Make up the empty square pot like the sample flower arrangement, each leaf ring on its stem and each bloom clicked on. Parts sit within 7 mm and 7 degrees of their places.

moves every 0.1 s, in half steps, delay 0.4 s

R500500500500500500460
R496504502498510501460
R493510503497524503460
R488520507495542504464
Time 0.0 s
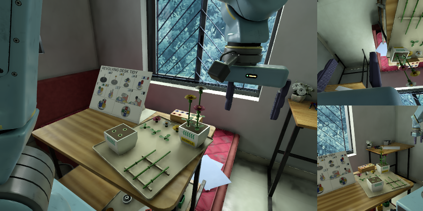C524 R535537328500600501415500553072e467454297

R480532510491562504500
R477538512489574505500
R474540515487580505500
R471544514486580503500
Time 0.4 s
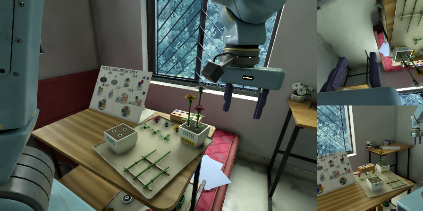C524 R534539329498600499426499567034e468454299

R470546516483578500500
R468552517483578500500
R468552517482576499500
R466554516481574497500
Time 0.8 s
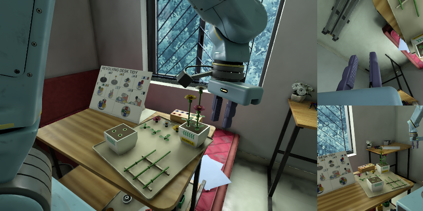C524 R529547331492599493468504595025e470455302

R464554519481574495500
R464556519479574496500
R464556519479572496500
R467556520477572492500
